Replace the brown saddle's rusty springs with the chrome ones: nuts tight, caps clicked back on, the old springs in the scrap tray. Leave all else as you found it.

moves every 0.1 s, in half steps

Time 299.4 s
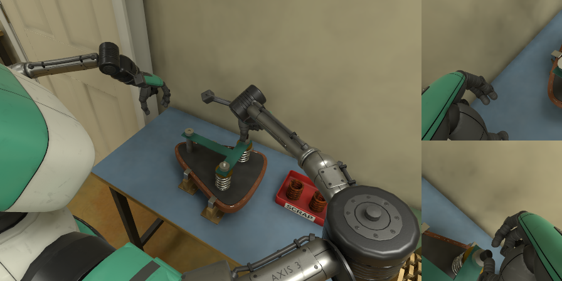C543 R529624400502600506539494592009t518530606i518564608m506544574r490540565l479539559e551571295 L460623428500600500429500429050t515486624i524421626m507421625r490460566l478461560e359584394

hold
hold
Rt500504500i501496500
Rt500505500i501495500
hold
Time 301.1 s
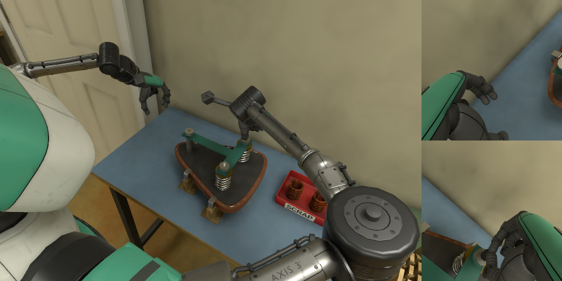C543 R529625400502600506539494592000t517540606i519551608m506544573r490540565l478540559e551571295 L460623428500600500429500429050t515486624i524421626m507421625r490460566l478461560e359584394

R502508499m500500497l501500497
R501512497t501507496i501493496m500500497r500500497
R501514497t502514492i503487492m500500497l501500498
R501518497t503518488i504483488m500500497r500500497l500500498
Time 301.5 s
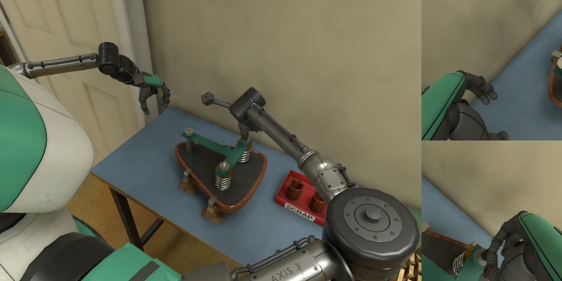C543 R529625400502600506539493592000t517540605i519550606m506544569r490540562l479540556e552572295 L460623428500600500429500429050t515486624i524421626m507421625r490460566l478461560e359584394

R502522499i504484489m500500497r500500497l500500498
R502526499m500500497l500501498
R501530497m500500497r500501497l500501498
R503532497t503518489m500500497l500501498
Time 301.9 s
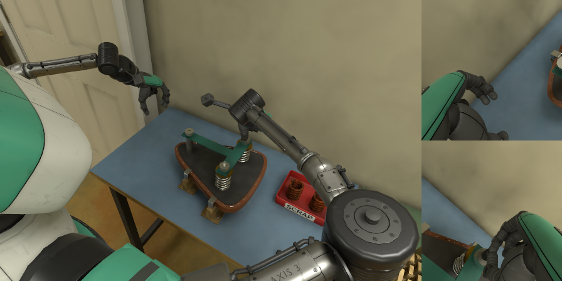C543 R529626400502600507539493592000t517540605i520551606m506544566r490541558l479541553e552572295 L460623428500600500429500429050t515486624i524421626m507421625r490460566l478461560e359584394

R503530497496500500500m500500497l500501498
Rm500501498r499501498l500501498
hold
Rm500501499r499501499
R503524497t503517490i503485490r500501500
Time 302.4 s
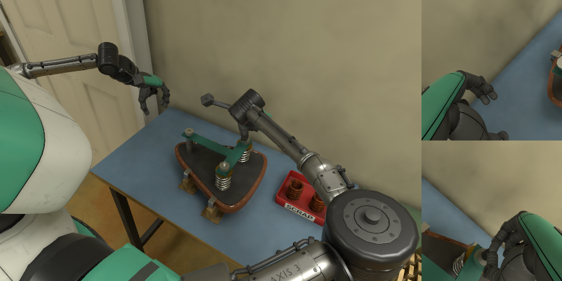C543 R529626400502600507539493592000t517540605i520551606m507545563r490542556l478542551e552572295 L460623428500600500429500429050t515486624i524421626m507421625r490460566l478461560e359584394

R503506497t501507496i501495496m500499503r500500503l501499502
R503486497t500493500i499509500m500499504r500499504l500499503e497486499
R503462497498502501500t500486501i498516501m500500507r500498508l501498507e497474497
R502448488500506500500t500486502i498515502m500500505r500499506l500499504e498476490
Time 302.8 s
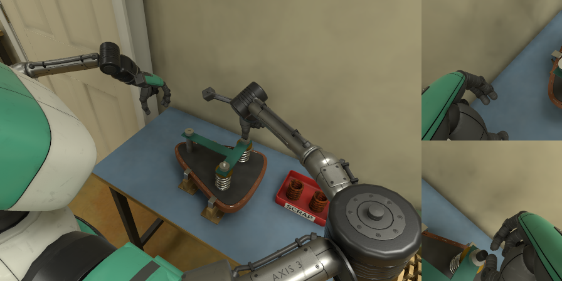C543 R530621399502600505540494592005t517532605i518561606m507544568r490540562l479540556e551570295 L461623428500600500429500429050t515486624i524421626m507421625r490460566l478461560e359584394

R506470465500516500500
R517498444500526500500m500499505r500500502l500500502
R525526421500536500500r500500502l501499502
R530540407499544498500l501499502
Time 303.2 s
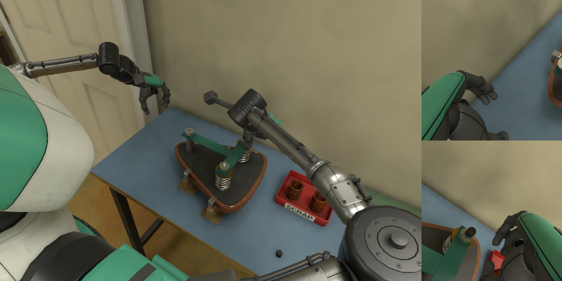C543 R533621389503600505555494584013t517527606i517567607m507543573r490540565l478539558e554569287 L460623428500600500429500429050t515486624i524421626m507421625r490460566l478461560e359584394

R530548402497548499500
R530554402498548501500e513518450
R529558403497548499500e509518451
R529558405497548499500e508522454
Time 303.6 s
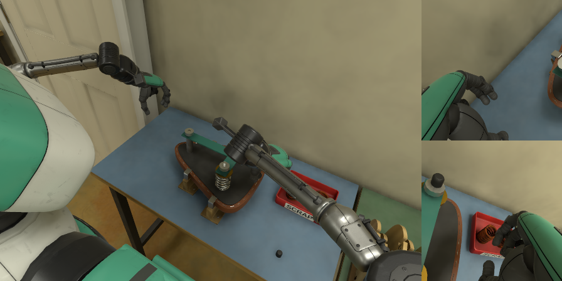C543 R540633366505600504582494557013t517527606i517567608m507543574r490540566l479539559e556574275 L460623428500600500429500429050t515486624i524421626m507421625r490460566l478461560e359584394

R529562405497548499500e507526457
R530564407497548499500e505528457
R529566409497548499500e502528463
R528566412499548498500
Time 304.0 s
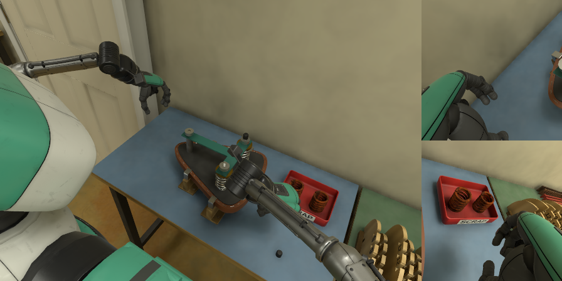C543 R546646347505600502597494525013t517527606i517567608m507543574r490540566l479539559e557579266 L461622428500600500429500429050t515486624i524421626m507421625r490460566l478461560e359584394

R523570416499546498500
R520564430497540499500
R514552454498530501500
R508536476500518500500
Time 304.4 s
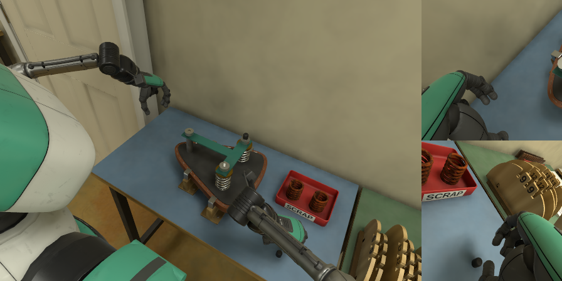C543 R550658334505600500600495501013t517527606i517567608m507543574r490540566l479539559e557585261 L460623428500600500429500429050t515486624i524421626m507421625r490460566l478461560e359584394

R503516490500508500500
hold
hold
R499512498
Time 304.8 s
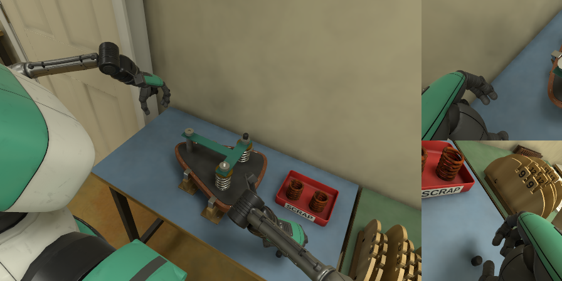C543 R550660333505600500600495498013t517527606i517567608m507543574r490540566l479539559e557585261 L460623428500600500429500429050t515486624i524421626m507421625r490460566l478461560e359584394

R499528496
R499542496
R499548498e502504521
R499542498e501506519
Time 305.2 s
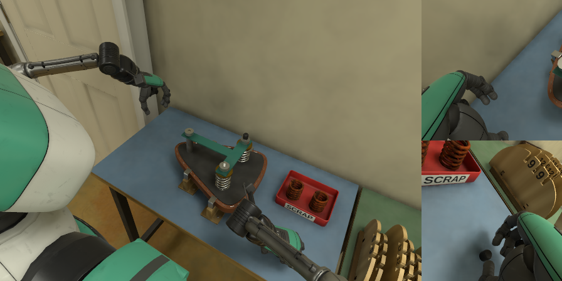C543 R550669333505600500600495498013t517527606i517567608m507543574r490540566l479539559e557587264 L460623428500600500429500429050t515486624i524421626m507421625r490460566l478461560e359584394

R500528500
R499514498
R500504500
hold
hold
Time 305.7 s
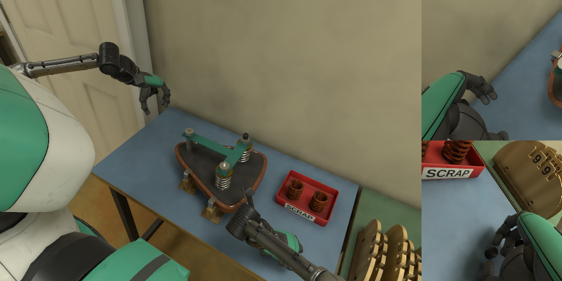C543 R550672333505600500600495498013t517527606i517567608m507543574r490540566l479539559e558588265 L460623428500600500429500429050t515486624i524421626m507421625r490460566l478461560e359584394

Rt500503500i500497500
R499500498t500505500i500495500
hold
R499496498i501495500
R500484500499498498500t500502500i501495500
